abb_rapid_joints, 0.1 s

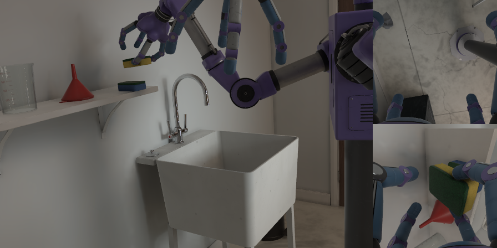R joints 64 -15 88 18 -129 -80, 788 -217 803, 73 -24 -64, -21 81 -55, 81, tips 0 -49 179, 51 0 179, 1 52 179, -50 0 179. L joints 45 112 128 -91 122 -78, 321 368 805, 22 -12 -97, 25 -95 18, 195, tips 0 110 179, 110 0 179, 0 -110 179, -110 0 179. Camera 158 1131 839, 31 -92 -22, -95 -30 -9
T_ROB_R: MoveAbsJ [63.9,-14.7,88.0,17.5,-129.1,-79.5], vmax, fine, tool0;
T_ROB_R: g_MoveTo 81.5;
T_ROB_R: Set_thumb [0.0,-49.4,178.6];
T_ROB_R: Set_index [51.3,0.4,179.1];
T_ROB_R: Set_middle [0.5,51.7,179.4];
T_ROB_R: Set_ring [-49.7,0.0,178.9];
T_ROB_L: MoveAbsJ [44.6,111.6,128.2,-90.5,121.9,-78.3], vmax, fine, tool0;
T_ROB_L: g_MoveTo 195.4;
T_ROB_L: Set_thumb [0.0,109.8,178.8];
T_ROB_L: Set_index [109.9,0.0,178.8];
T_ROB_L: Set_middle [0.0,-109.9,178.8];
T_ROB_L: Set_ring [-109.9,0.0,178.8];

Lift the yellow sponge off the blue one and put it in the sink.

T_ROB_R: g_MoveTo 76.9;
T_ROB_R: Set_thumb [0.0,-49.4,178.5];
T_ROB_R: Set_index [47.3,1.4,178.1];
T_ROB_R: Set_middle [1.5,46.7,178.4];
T_ROB_R: Set_ring [-49.8,0.0,179.2];
